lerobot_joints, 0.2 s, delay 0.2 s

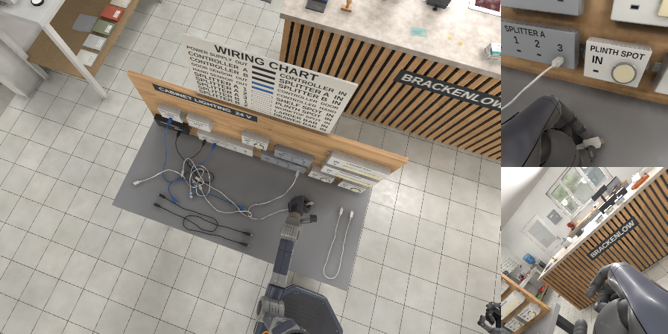R joints 67 27 5 71 83 -105 2, 400 -444 181, 34 93 -15, 94 -34 0, 18, tips 17 24 106, 17 71 108, 7 43 75, -10 40 66, -21 39 59. L joints 46 19 -42 80 25 -43 38, 602 245 14, 36 -53 -77, -82 -57 0, 0, tips 16 -36 124, 16 -59 126, 6 -44 68, -10 -40 61, -21 -40 55. Torso joints 670. Base. Camera 249 405 1402, 30 10 -95, 34 -94 0
{"right_j1.pos": 66.7, "right_j2.pos": 27.3, "right_j3.pos": 5.1, "right_j4.pos": 70.9, "right_j5.pos": 83.0, "right_j6.pos": -105.0, "right_j7.pos": 1.5, "right_grip.pos": 19, "right_thumb_x.pos": 16.8, "right_thumb_y.pos": 23.5, "right_thumb_z.pos": 106.4, "right_index_x.pos": 16.8, "right_index_y.pos": 71.0, "right_index_z.pos": 107.9, "right_middle_x.pos": 6.6, "right_middle_y.pos": 43.0, "right_middle_z.pos": 74.7, "right_ring_x.pos": -9.7, "right_ring_y.pos": 40.1, "right_ring_z.pos": 65.7, "right_little_x.pos": -21.4, "right_little_y.pos": 38.9, "right_little_z.pos": 59.2, "left_j1.pos": 45.9, "left_j2.pos": 18.9, "left_j3.pos": -41.7, "left_j4.pos": 80.1, "left_j5.pos": 25.0, "left_j6.pos": -43.1, "left_j7.pos": 38.3, "left_grip.pos": 0, "left_thumb_x.pos": 15.8, "left_thumb_y.pos": -36.2, "left_thumb_z.pos": 124.0, "left_index_x.pos": 15.6, "left_index_y.pos": -59.3, "left_index_z.pos": 125.5, "left_middle_x.pos": 6.3, "left_middle_y.pos": -43.8, "left_middle_z.pos": 68.0, "left_ring_x.pos": -9.9, "left_ring_y.pos": -40.4, "left_ring_z.pos": 60.6, "left_little_x.pos": -20.8, "left_little_y.pos": -39.8, "left_little_z.pos": 54.8, "t1.pos": 670.1, "forward.pos": 0.0, "left.pos": 0.0, "turn_left.pos": 0.0}

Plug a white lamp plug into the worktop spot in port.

{"right_j1.pos": 66.8, "right_j2.pos": 27.3, "right_j3.pos": 5.1, "right_j4.pos": 70.9, "right_j5.pos": 83.0, "right_j6.pos": -105.0, "right_j7.pos": 1.5, "right_grip.pos": 20, "right_thumb_x.pos": 16.8, "right_thumb_y.pos": 23.7, "right_thumb_z.pos": 106.3, "right_index_x.pos": 16.1, "right_index_y.pos": 71.3, "right_index_z.pos": 107.5, "right_middle_x.pos": 6.6, "right_middle_y.pos": 43.1, "right_middle_z.pos": 74.8, "right_ring_x.pos": -9.8, "right_ring_y.pos": 40.3, "right_ring_z.pos": 65.7, "right_little_x.pos": -21.6, "right_little_y.pos": 39.5, "right_little_z.pos": 58.9, "left_j1.pos": 44.4, "left_j2.pos": 18.7, "left_j3.pos": -40.4, "left_j4.pos": 84.2, "left_j5.pos": 19.8, "left_j6.pos": -46.7, "left_j7.pos": 44.5, "left_grip.pos": 0, "left_thumb_x.pos": 16.1, "left_thumb_y.pos": -45.4, "left_thumb_z.pos": 121.0, "left_index_x.pos": 17.6, "left_index_y.pos": -47.3, "left_index_z.pos": 121.5, "left_middle_x.pos": 6.3, "left_middle_y.pos": -43.9, "left_middle_z.pos": 63.2, "left_ring_x.pos": -9.8, "left_ring_y.pos": -41.3, "left_ring_z.pos": 56.7, "left_little_x.pos": -21.2, "left_little_y.pos": -40.9, "left_little_z.pos": 52.2, "t1.pos": 670.1, "forward.pos": 0.1, "left.pos": 0.0, "turn_left.pos": 0.0}
